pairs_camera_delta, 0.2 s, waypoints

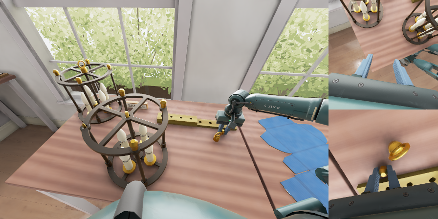R 303 114 628, 0 75 66, -98 -12 13, 20. L -511 -36 286, 29 48 83, 73 45 -52, 51. Base. Camera 515, 0 -75 -66

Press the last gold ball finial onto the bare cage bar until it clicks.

R: position x=+0 y=+0 z=+0 rotation rx=+0.0 ry=+0.0 rz=+0.0 grip=-11 | L: position x=+0 y=+0 z=+0 | base forward=+0 left=+0 turn_left=+0.0
